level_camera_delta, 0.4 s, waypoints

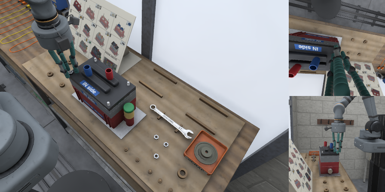R -265 519 489, 1 100 0, -98 1 -20, 27. Base. Camera 1560, 2 81 59, 100 -2 0

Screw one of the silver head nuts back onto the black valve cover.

R500500500500400500500 B500500500
